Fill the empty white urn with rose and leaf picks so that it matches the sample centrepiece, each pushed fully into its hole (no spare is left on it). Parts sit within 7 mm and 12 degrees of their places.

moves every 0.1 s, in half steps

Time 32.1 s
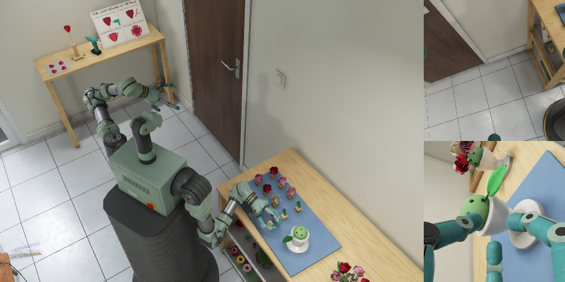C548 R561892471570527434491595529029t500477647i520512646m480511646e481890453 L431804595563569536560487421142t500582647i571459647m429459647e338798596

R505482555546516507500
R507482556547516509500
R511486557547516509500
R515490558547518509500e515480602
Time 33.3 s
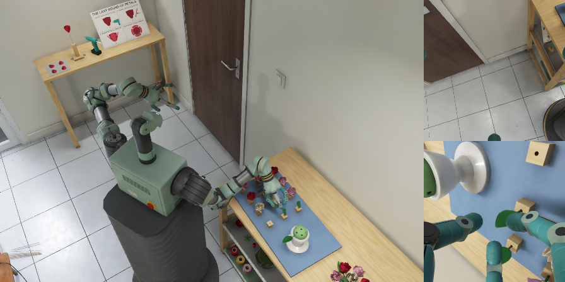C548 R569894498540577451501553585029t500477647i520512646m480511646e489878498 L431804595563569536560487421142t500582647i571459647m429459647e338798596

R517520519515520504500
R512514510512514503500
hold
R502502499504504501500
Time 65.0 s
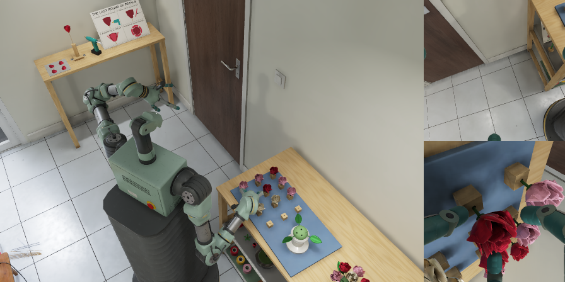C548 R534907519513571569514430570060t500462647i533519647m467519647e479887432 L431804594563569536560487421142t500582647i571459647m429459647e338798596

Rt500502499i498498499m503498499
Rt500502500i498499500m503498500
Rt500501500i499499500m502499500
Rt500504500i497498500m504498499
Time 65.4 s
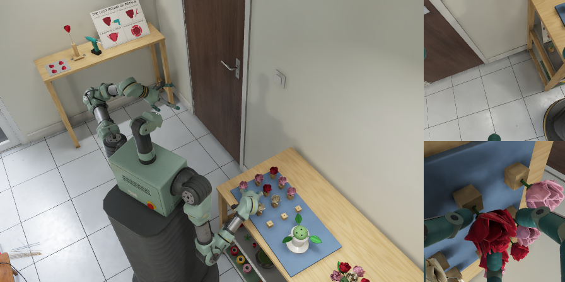C548 R534907519513571569514430570049t500467646i529517646m472516647e479887432 L431804594563569536560487421142t500582647i571459647m429459647e338798596

hold
Ri499500500m501499500
Ri498499500m502499500
hold
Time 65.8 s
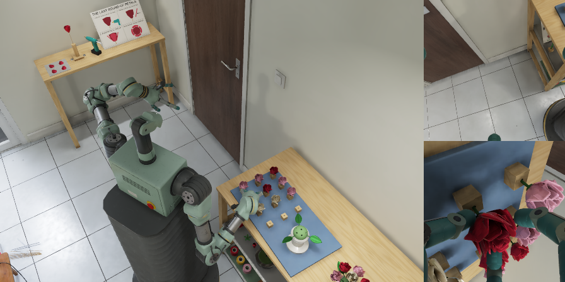C548 R534907519513571569514430570046t500469646i528516647m474515647e479887432 L431804594563569536560487421142t500582647i571459647m429459647e338798596

Ri498499499
hold
hold
R500488500501502498500
R500476500
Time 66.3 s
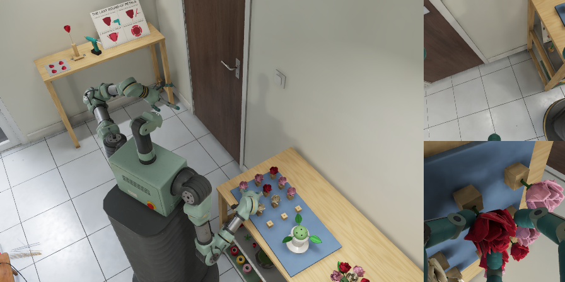C548 R534907519514571569514430570045t500469646i527516646m474515647e479887432 L431804594563569536560487421142t500582647i571459647m429459647e338798596

R502454501
R509436496
R534426489494502500500
R564422479485502500500
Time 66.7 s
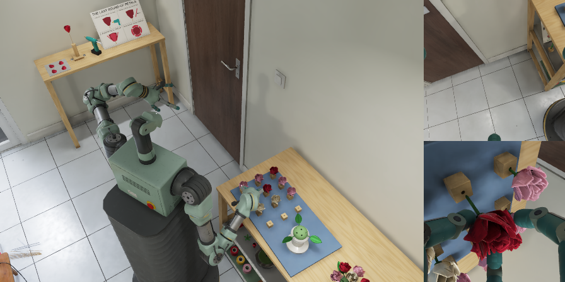C548 R536899519515571569514430570045t500470646i527516646m474515647e485886431 L431804594563569536560487421142t500582647i571459647m429459647e338798596

R590424469471504500500e671448492
R606424462461506499500e695422495
R614426455452508499500e701396494
R617426448449510498500i499499500e696372491
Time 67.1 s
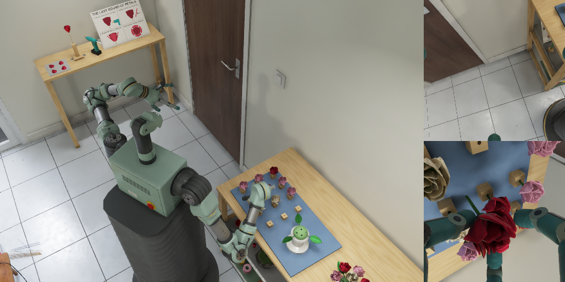C548 R550888514516582554516443581045t500470646i527516646m474515647e512876429 L431804594563569536560487421142t500582647i571459647m429459647e338798596

R613430438447510497500e677356485
R609434431447510497500e654350485
R603440421447508497500e627352484
R597448413446508499500e601360487
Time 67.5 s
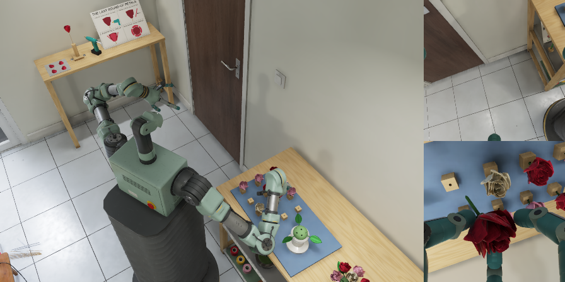C548 R568879504519594528519468593045t500470646i527515646m474515647e538854427 L431804594563569536560487421142t500582647i571459647m429459647e338798596

R591464407448504502500e576378490
R585478406449502502500e555402497
R574494415453500503500e537432502
R560504428460500503500e524460511
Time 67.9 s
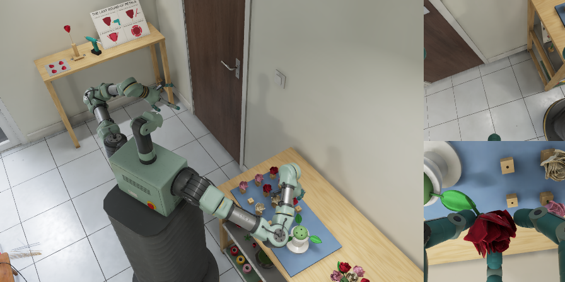C548 R582875489519598501521495598045t500470646i527515646m474515647e548837425 L431804594563569536560487421142t500582647i571459647m429459647e338798596

R540510447470500502500m501499499
R525510463479498500500
hold
hold
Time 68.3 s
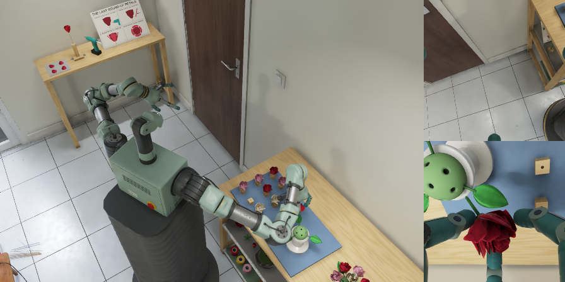C548 R587877482517598487520509598045t500470646i527515646m475515646e550834426 L431804594563569536560487421142t500582647i571459647m429459647e338798596

hold
R499498498498500499500
hold
hold
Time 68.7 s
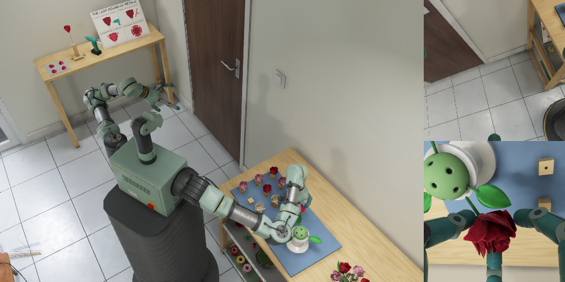C548 R588877482518597486520510597044t500470646i527515646m475515646e550834426 L431804594563569536560487421142t500582647i571459647m429459647e338798596

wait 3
R496496499
R494496498
hold
hold
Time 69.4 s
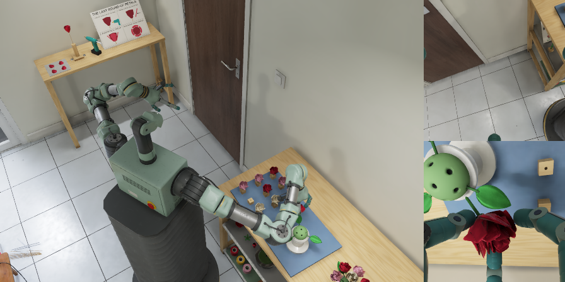C548 R587877482518597486520510597044t500470646i527515646m475515646e550834426 L431804594563569536560487421142t500582647i571459647m429459647e338798596

Rm500499500
hold
hold
Ri499499500
R497500495498500501500m501500500
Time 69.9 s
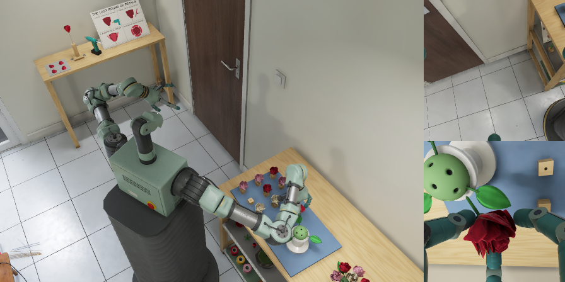C548 R587877482518597486520510597045t500470646i527515646m474514646e550834426 L431804594563569536560487421142t500582647i571459647m429459647e338798596

R496502491494500500500
R496504486489500501500
R496506486487498503500
R497508487487498503500
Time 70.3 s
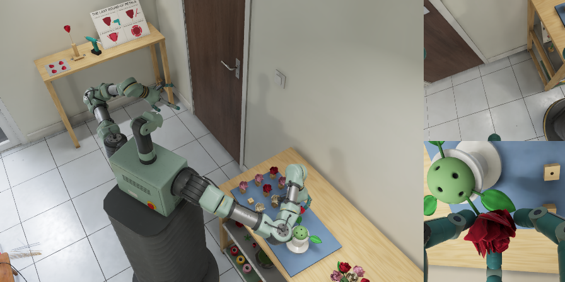C548 R587878480517597481520516597045t500470646i527515647m474515646e551833427 L431804594563569536560487421142t500582647i571459647m429459647e338798596

R501510490e507490506
R503512490
R507512491
R507512491
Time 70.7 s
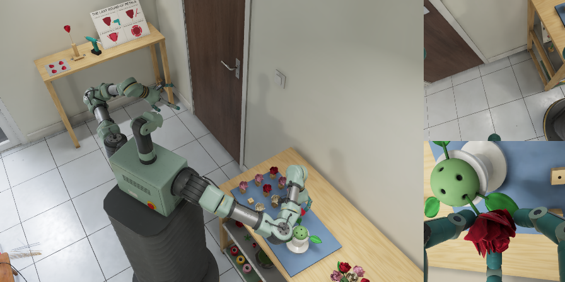C548 R588880478516596478519519596045t500470646i527515647m474515646e551832427 L431804594563569536560487421142t500582647i571459647m429459647e338798596

R503510488
R500510485
R497510482
R497512481
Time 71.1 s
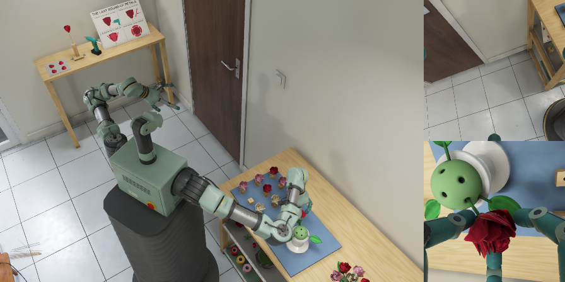C548 R588882476516596478519519596045t500470646i527515647m474515647e550833425 L431804594563569536560487421142t500582647i571459647m429459647e338798596

R497510481
R497510482
R497506489i499500500m501500500
R497504495t500499500i501500500m499500500
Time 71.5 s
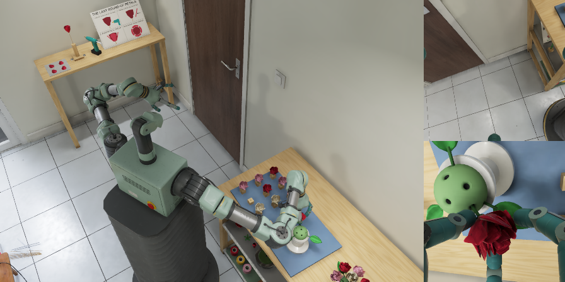C548 R588884474516596478519519596045t500470646i527515647m474515647e549833423 L431804594563569536560487421142t500582647i571459647m429459647e338798596

R498502501t500497500i502501500m498501500
R497502503t500496500i504502500m496502500
Rt500493500i506504500m493504500
Ri504503500
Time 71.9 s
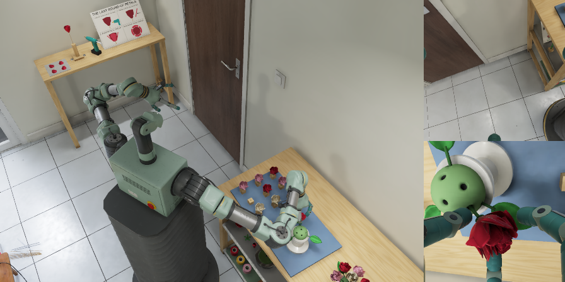C548 R588885475516596478519519596055t500464646i532518647m469517647e549834424 L431804594563569536560487421142t500582647i571459647m429459647e338798596

hold
R499498498i501501500
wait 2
R496488501
R495476503
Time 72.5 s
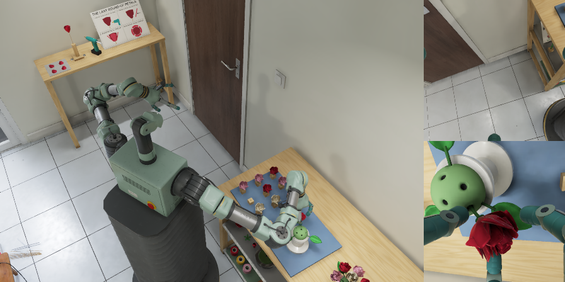C548 R588885475516596478519519596060t500462646i533519647m467519647e549834424 L431804594563569536560487421142t500582647i571459647m429459647e338798596

R492456508
R488440513
R477428529507502498500
R468428547511508497500
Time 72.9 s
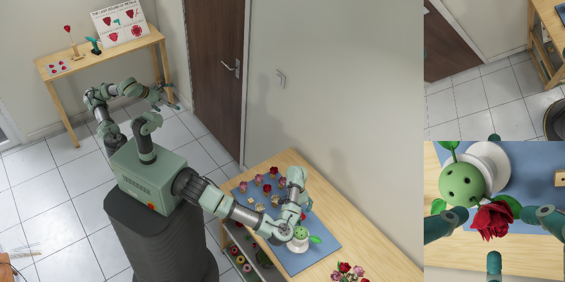C548 R587877477517596479519518596060t500462646i533519647m467519647e552828424 L431804594563569536560487421142t500582647i571459647m429459647e338798596

R457442565523514494500e512486518
R450464575532520490500e503508518
R445486578539522488500e493530510
R443504577543524487500e486546506
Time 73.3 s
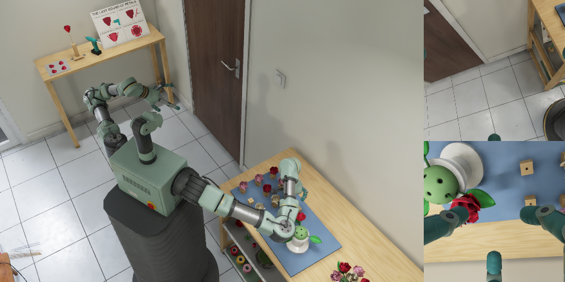C548 R580870488520598491528503596060t500462646i533519647m467519647e553827426 L431804594563569536560487421142t500582647i571459647m429459647e338798596

R443518575543526487500e481558509
R443528571545526488500e473572509
R443534569545526488500e464582509
R442540567546526486500e455592512
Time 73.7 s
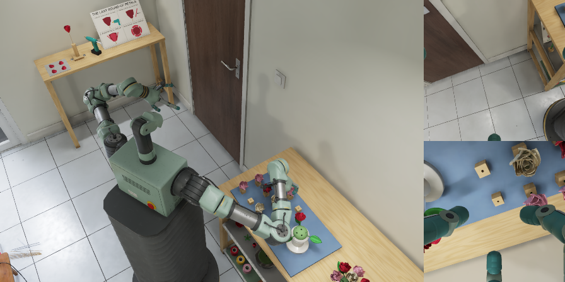C548 R572874501527596510541479589060t500462646i533519647m467519647e549836427 L431804594563569536560487421142t500582647i571459647m429459647e338798596

R442546567544526485500e444604515
R440552564544528485500e432614518
R438556564544528485500e417622522
R439560562544528485500e402624522
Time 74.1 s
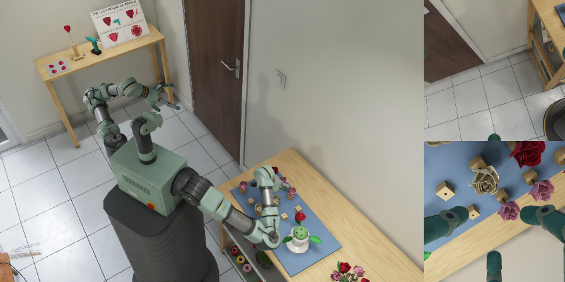C548 R563882512537589527550456575060t500462646i533519647m467519647e540853429 L431804594563569536560487421142t500582647i571459647m429459647e338798596

R438564559542526485500
R438566557540526484500
R444564553536524483500
R453556547532520484500
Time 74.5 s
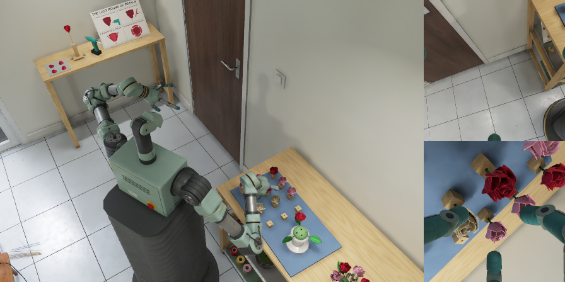C548 R554893522548579540556438556060t500462646i533519647m467519647e523870432 L431804594563569536560487421142t500582647i571459647m429459647e338798596

R469544535522514488500
R481532524517508490500
R492518512
R496508505505502497500
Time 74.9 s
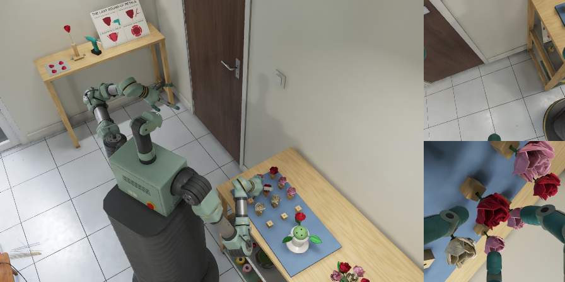C548 R550899527555571544555430545060t500462646i533519647m467519647e514876433 L431804594563569536560487421142t500582647i571459647m429459647e338798596

hold
hold
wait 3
R501498496
R503498497
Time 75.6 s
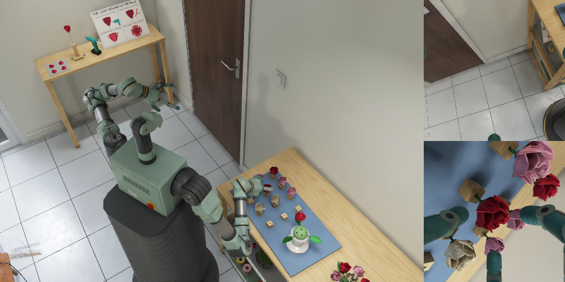C548 R550899527555571544555429544060t500462646i533519647m467519647e513877433 L431804594563569536560487421142t500582647i571459647m429459647e338798596

hold
hold
hold
R502502501
R505506504
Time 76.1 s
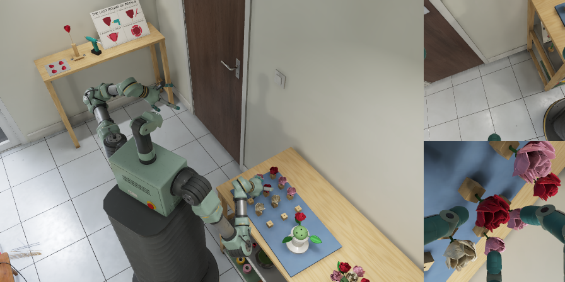C548 R551900527555571544555429544060t500462646i533519647m467519647e514877433 L431804594563569536560487421142t500582647i571459647m429459647e338798596

R512516508
R519524514500502500500
R524530517
R526532518
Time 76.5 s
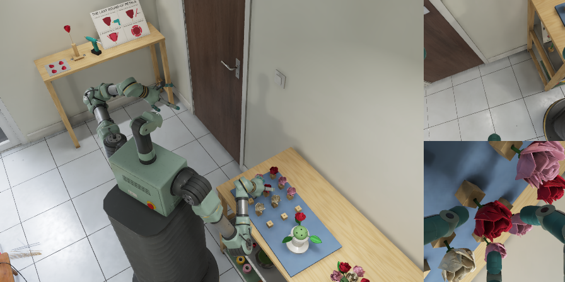C548 R554903530555571544555429544060t500462646i533519647m467519647e514877435 L431804594563569536560487421142t500582647i571459647m429459647e338798596

R523526515
R516518511
hold
R504504501
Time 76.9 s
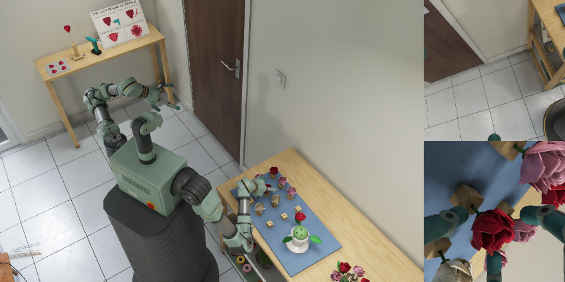C548 R556907531556571544555429544060t500462646i533519647m467519647e515877436 L431804594563569536560487421142t500582647i571459647m429459647e338798596

hold
Rt500504500i496498500m504498500
Rt500511500i490495500m510495500
Rt500502500i497499500m503499500
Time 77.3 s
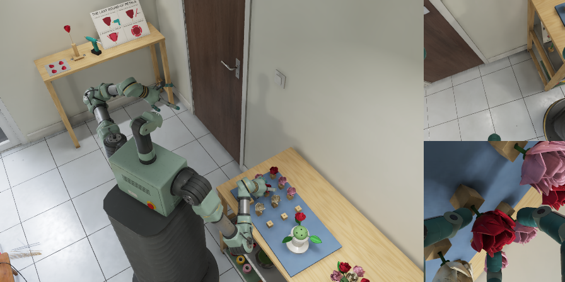C548 R556907531555571544555429544048t500468647i528517647m472516647e515877437 L431804594563569536560487421142t500582647i571459647m429459647e338798596

Rt500502500i498499500m502499500
Rt500501500i499499500m501499500
Rt500504499i497498499m503498499
Rt500503500i497498500m503498500
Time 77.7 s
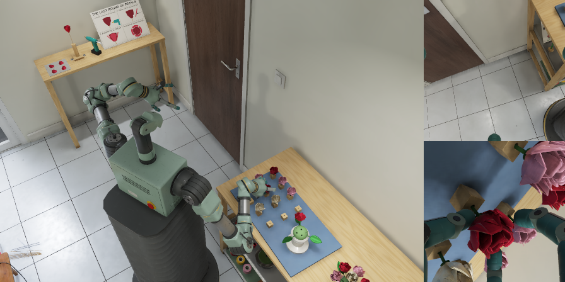C548 R556907531555571544555429544046t500469646i527516647m473516646e515877437 L431804594563569536560487421142t500582647i571459647m429459647e338798596

Ri498498499m502499499
Rt500501500
Ri498499499
hold
Rm501499500
hold
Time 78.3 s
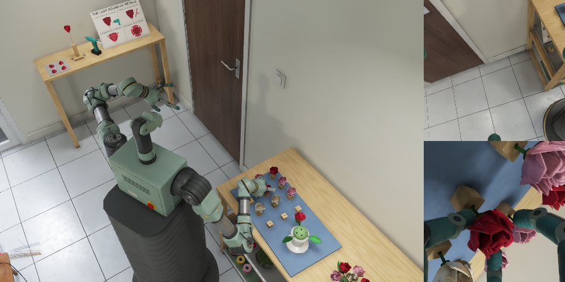C548 R556907531555571544555429544045t500469647i526515646m473515646e515877436 L431804594563569536560487421142t500582647i571459647m429459647e338798596

hold
R498486499
R498474499
R498454499i499499500
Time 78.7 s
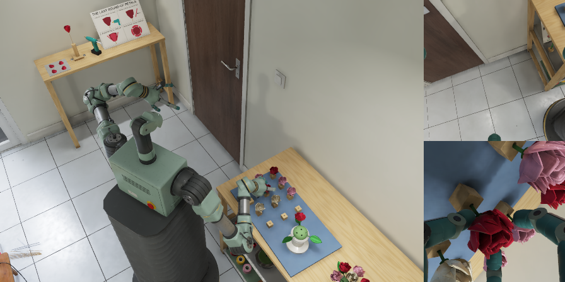C548 R556906532555571544555429544045t500469647i526515646m473515646e515877437 L431804594563569536560487421142t500582647i571459647m429459647e338798596

R504436495e520490510
R523420486501500502500
R550412470502504507500
R577412455504508516500
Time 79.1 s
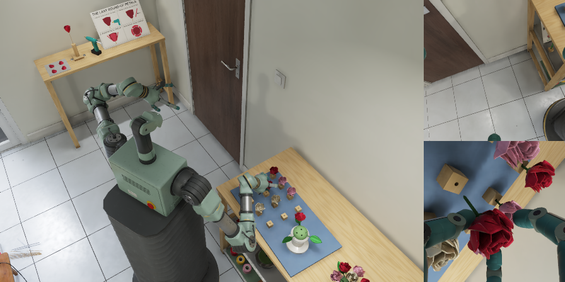C548 R559895530555571544556430543045t500469647i526515646m473515646e520874437 L431804594563569536560487421142t500582647i571459647m429459647e338798596

R596416440506514524500
R607422429508518531500
R612426419509522536500
R610432411510522538500
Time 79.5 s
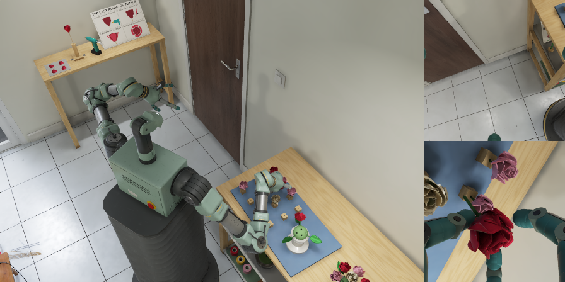C548 R575883520548577542570438536045t500469647i526515646m473515646e531864432 L431804594563569536560487421142t500582647i571459647m429459647e338798596

R608438406509522540500
R602444398509522540500
R597448390509522540500i499500500e540416447
R591454382508522540500e531424450
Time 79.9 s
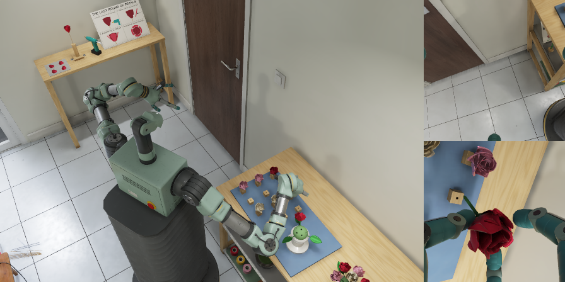C548 R591875505535584541585453524045t500469647i526515647m473515646e539850422 L431804594563569536560487421142t500582647i571459647m429459647e338798596

R585462376508522540500e523430455
R578470372508524538500e518436457
R569476366506524537500e515440463
R556486360504524537500e510446465
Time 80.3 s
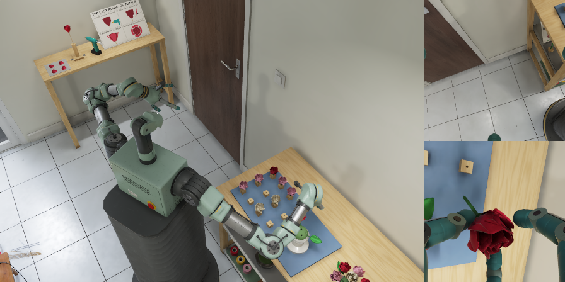C548 R604871485522589541595472511045t500469647i527516647m473515646e542839415 L431804594563569536560487421142t500582647i571459647m429459647e338798596

R545494355504524537500e507452469
R531506353502524536500e502458469
R520514356500526535500e501466473
R505522373498524531500i499499500
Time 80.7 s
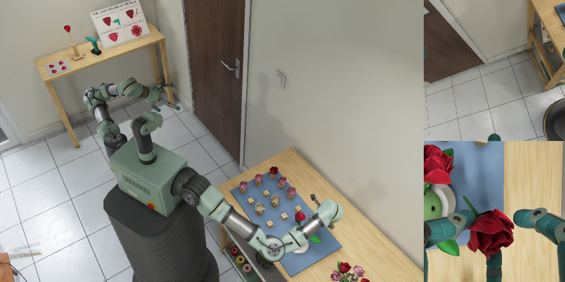C548 R610872463509591541600491498045t500469647i527516647m473515646e542833410 L431804594563569536560487421142t500582647i571459647m429459647e338798596

R494526395497522526500
R485526427497516518500
R481522455497512512500
Ri499499499
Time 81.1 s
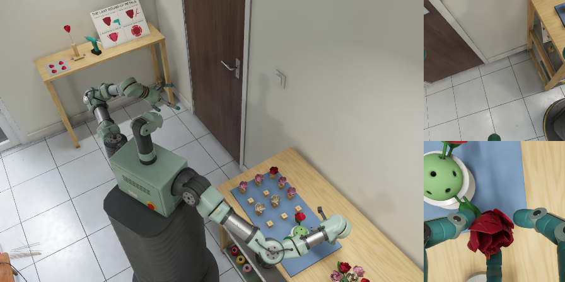C548 R609876449502592539599503488045t500469647i527516647m473515646e541832406 L431804594563569536560487421142t500582647i571459647m429459647e338798596

Rm501500500
R495500496499500502500
hold
hold
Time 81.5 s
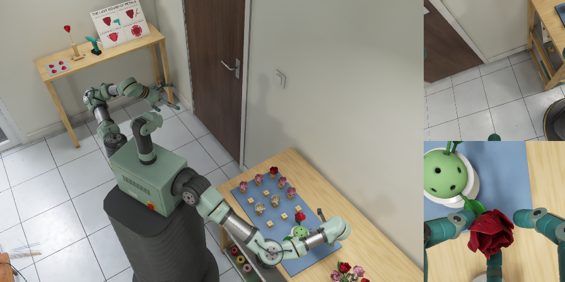C548 R608877448501592539599505487045t500469647i527515646m473516647e540832406 L431804594563569536560487421142t500582647i571459647m429459647e338798596

R496496499
hold
R491496502499500502500
R487496503
R479498507499498504500
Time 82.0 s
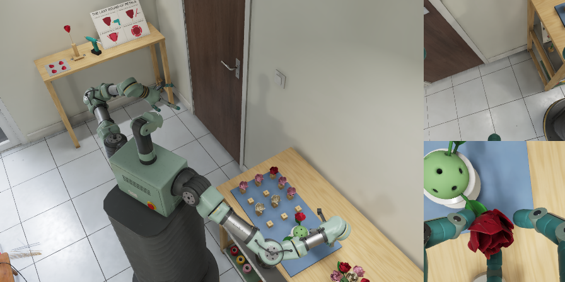C548 R607877448500592539599505487045t500469647i527515646m473516647e540832406 L431804594563569536560487421142t500582647i571459647m429459647e338798596

R477502508498498506500
R479506507
R486510504
R491514502
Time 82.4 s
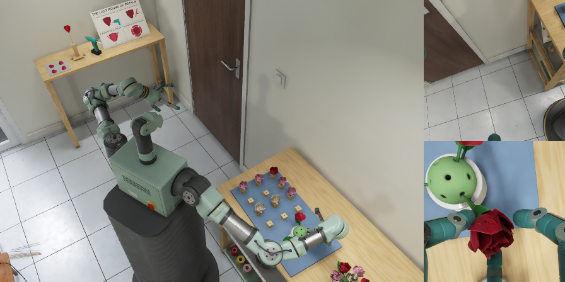C548 R605878449497593538599508488045t500469647i526515646m473516647e540832405 L431804594563569536560487421142t500582647i571459647m429459647e338798596

R492514500
R489512501502500501500
R486510504
R481510507m501499499
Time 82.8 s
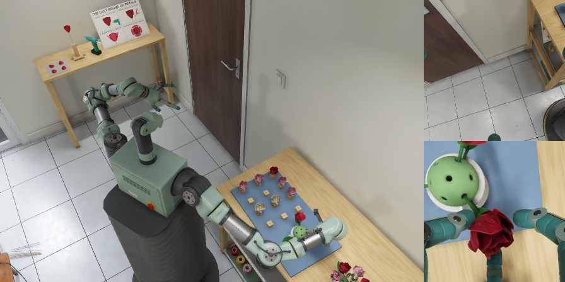C548 R604881449497592538599508488045t500469647i526515646m473516647e539834405 L431804594563569536560487421142t500582647i571459647m429459647e338798596

R481510509
R481510509
R485508508m501499500
Rm501500500
